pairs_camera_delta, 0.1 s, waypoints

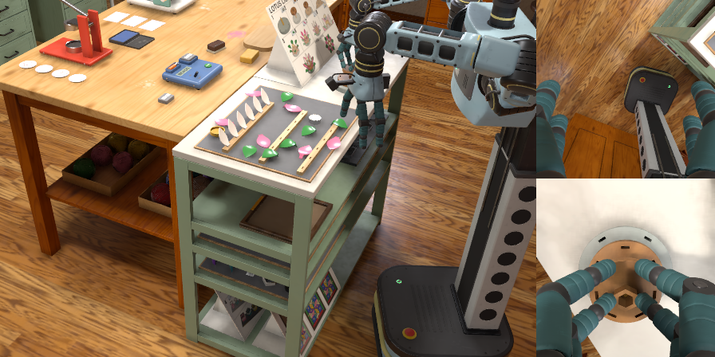R 286 -394 2203, -9 84 54, -69 -44 57, 16, tips 19 -16 131, 19 16 131, -19 17 131, -19 -17 131. L 205 -116 1407, -3 81 59, -22 -58 78, 112, tips 19 66 131, 19 -66 131, -19 -66 131, -19 66 131. Base. Camera 1918, 3 -81 -59

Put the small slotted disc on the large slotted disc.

R: position x=+0 y=+3 z=+3 rotation rx=-0.2 ry=+0.2 rz=-0.3 grip=+1 thumb thumb_x=+0 thumb_y=+0 thumb_z=+0 index index_x=+0 index_y=+1 index_z=+0 middle middle_x=+0 middle_y=-16 middle_z=-6 ring ring_x=+0 ring_y=+15 ring_z=-5 | L: position x=+0 y=+0 z=+0 rotation rx=-0.1 ry=+0.3 rz=+0.1 | base forward=+0 left=+0 turn_left=+0.0
